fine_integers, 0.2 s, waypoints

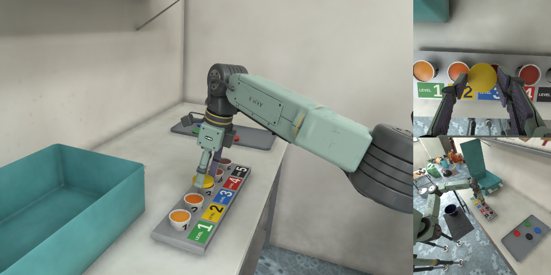R 661 278 89, 17 6 -98, 35 -94 1, 52. Base. Camera 240 787 459, 59 -72 -38, -76 -65 5
66062,27796,8938,-30527,-5594,-2714,5243,0,0,0

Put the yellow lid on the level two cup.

64986,31579,8238,-30429,-5989,-2706,5077,-3,2,-1
